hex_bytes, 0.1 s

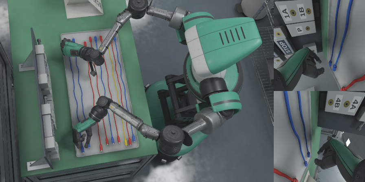R -137 1539 831, -23 53 82, -97 -3 -25, 8, tips 15 30 125, 15 63 125, 6 44 74, -10 40 66, -21 39 59. L -40 1538 325, 6 53 -85, 99 3 9, 8, tips 15 -30 125, 16 -63 126, 6 -44 74, -10 -40 66, -21 -39 60. Base. Camera 1592, 12 93 36, 99 -13 0

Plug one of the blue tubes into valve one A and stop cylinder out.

800800800800800800E99800800800800800800800800800800800800800800800800800800800800800EB5800800800800800800800800800800800800800800800800800800
